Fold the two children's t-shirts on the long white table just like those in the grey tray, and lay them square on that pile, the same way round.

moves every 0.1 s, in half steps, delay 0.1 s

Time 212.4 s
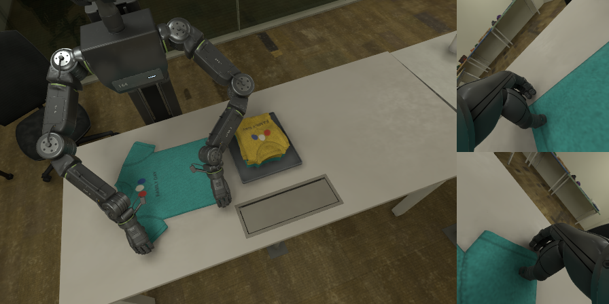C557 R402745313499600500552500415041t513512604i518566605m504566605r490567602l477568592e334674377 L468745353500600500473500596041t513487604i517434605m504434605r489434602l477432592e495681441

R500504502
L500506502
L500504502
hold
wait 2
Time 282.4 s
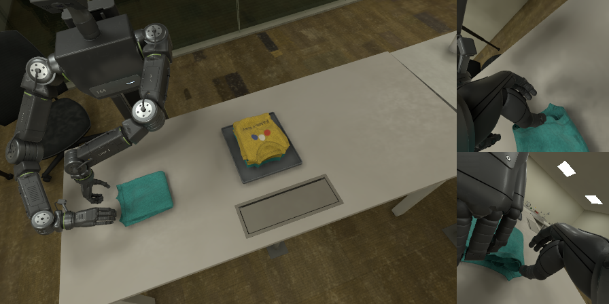C557 R366728334546586521587451509037t513515604i518564605m504565605r489564602l477566592e292686383 L354728359543589517569456557037t513485604i518435605m503436605r490435602l477433591e416666400

hold
hold
R505496505498500502500 L507498505500500502500
R511494507498500504500 L513494508498500504500
R519492508497500506500 L521492511497500508500
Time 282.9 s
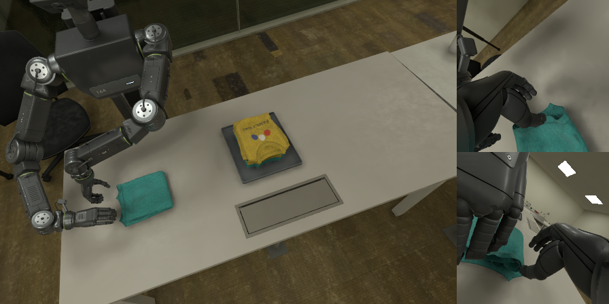C557 R366728334546586520587452509037t513515604i518564605m504565605r489564602l477566592e292686383 L354728359543589517569456557037t513485604i518435605m503436605r490435602l477433591e416666400

R525490511497500508500 L525490513497502510500
R532488514495500511500 L532488516495502511500
R538486517494498513500 L540488517494502513500
R546484520492498515500 L550486521494502515500
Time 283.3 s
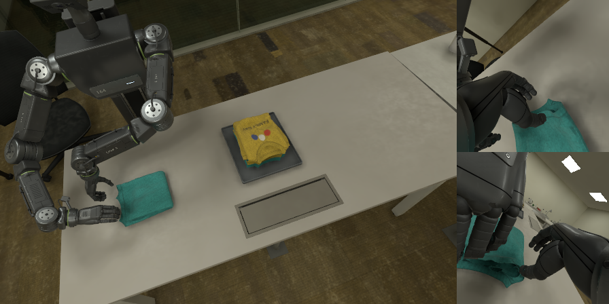C557 R370727335542589519589456510037t513515604i518564605m504565605r489564602l477566592e292685383 L358727361538591514572461558037t513485604i518435605m503436605r490435602l477433591e424667400

R555484523492498517500 L559486526493502519500
R565486527491500521500 L569486531491502523500
R575486530491500523500 L576488534489504525500e618508537
R581488533489500525500e538478471 L584490537488504527500e625510550
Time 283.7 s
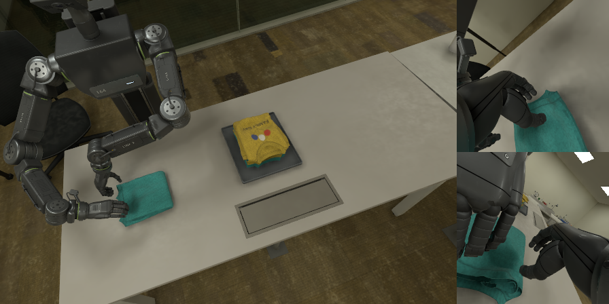C557 R379725339532594515593466512037t513515604i518564605m504565605r489564602l477566592e294684381 L367725364528596509576472558037t513485604i518435605m503436605r490435602l477433591e439668403

R586490535488498527500e546476468 L588494538488504529500e623512564
R588494536487498526500e557478467 L592498540490504529500e619514576
R588500536489498525500e566482470 L594502540490504529500e614514585
R588506536489500523500 L592508540490504527500e605512590
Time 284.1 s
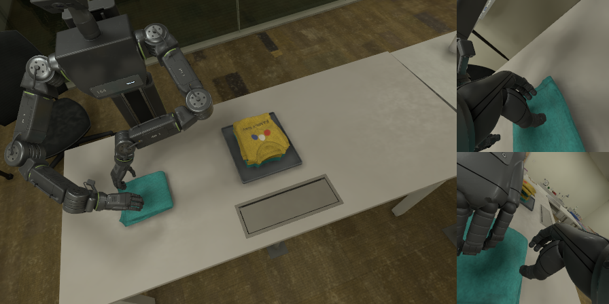C557 R392724344518598509597481515037t513515604i518564605m504565605r489564602l477566592e300680376 L381724370512599502581489558037t513485604i518436605m503436605r490435602l477433591e459670413

R584510535489500521500 L588514538491504525500e593508591
R577514532489500521500 L580518535491502521500
R569516529492498519500 L573520531492502519500
R559518526492498515500 L563518528494502517500
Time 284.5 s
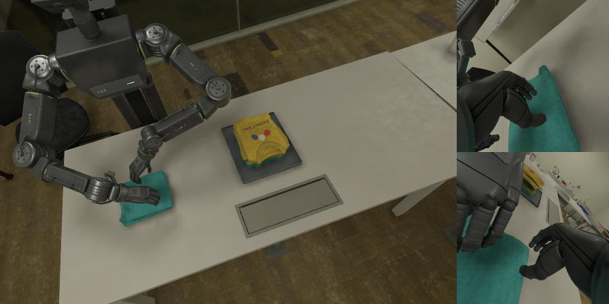C557 R405727349505600504599494516037t513515604i518564605m504565605r489564602l477566592e312678373 L394726375498600496583504556037t513485604i518436605m503436605r490435602l477433591e475672427

R552516521494500513500 L554518523494502515500
R542514518495500511500 L544516520495502511500
R534512515495500509500 L534514516495502509500
R526510513 L526512513497502508500
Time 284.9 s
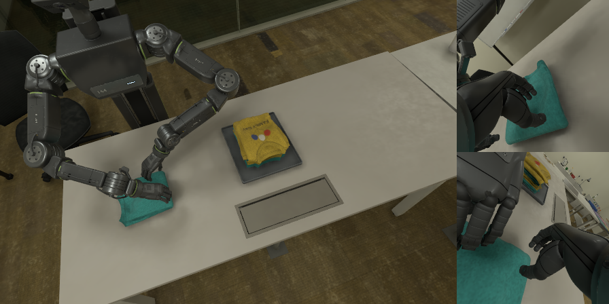C557 R413729352497600501599503516037t513515604i518564605m504565605r489564602l477566592e322677372 L403729379490599492583513555037t513485604i518436605m503436605r490435602l477433591e483672438

R519508510498500504500 L521508511
R511506507 L513506506499500504500
R505502505498500502500
hold
